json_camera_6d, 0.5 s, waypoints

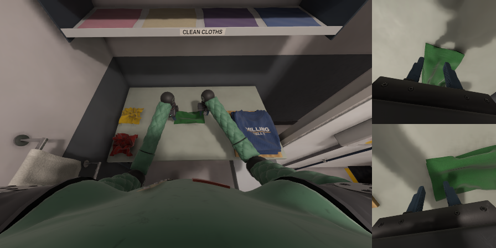R 143 -80 995, 0 48 88, -100 5 -2, 43. L -86 -62 954, 14 45 88, -2 -89 46, 45. Base. Head 0 58. Camera 1663, 0 -52 -85
{"right": {"position": [0.143, -0.080, 0.995], "rotation": [0.059, 0.875, -0.480, -0.998, 0.054, -0.025], "gripper": 0.043}, "left": {"position": [-0.086, -0.062, 0.954], "rotation": [-0.990, 0.077, 0.116, -0.016, -0.889, 0.458], "gripper": 0.045}, "base": [0.000, 0.000, 0.000], "head": [-0.002, 1.013]}

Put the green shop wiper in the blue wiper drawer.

{"right": {"position": [0.141, -0.087, 1.000], "rotation": [0.012, 0.880, -0.474, -1.000, 0.012, -0.002], "gripper": 0.043}, "left": {"position": [-0.086, -0.062, 0.954], "rotation": [-0.990, 0.077, 0.116, -0.016, -0.889, 0.458], "gripper": 0.045}, "base": [0.000, 0.000, 0.000], "head": [-0.003, 1.010]}
